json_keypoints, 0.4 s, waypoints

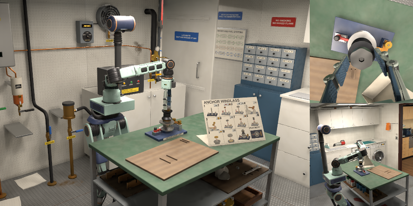R 477 149 1069, 1 0 -100, -47 88 -1, 65. Base. Camera 1873 -1194 1640, -72 64 -28, 66 75 3
{"arm": {"points": [475.5, 149.0, 1189.0, 496.9, 111.4, 1069.4, 457.4, 186.3, 1068.7]}, "base": [0.0, 0.0, 0.000]}

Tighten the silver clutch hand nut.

{"arm": {"points": [474.9, 149.1, 1189.1, 484.6, 133.6, 1069.2, 468.6, 164.3, 1069.0]}}
